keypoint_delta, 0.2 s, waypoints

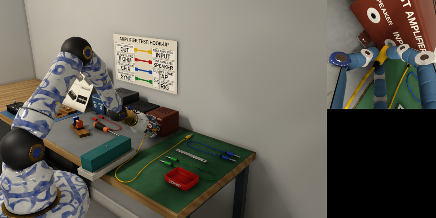R -53 588 1291, 53 59 60, 84 -40 -36, 11, tips 0 -13 145, 14 8 144, -12 3 145. Base. Camera 631, 0 35 94, 100 1 0

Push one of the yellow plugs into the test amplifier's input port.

R511502511509496496490505504t500520488i476486484m526489481 B500500500
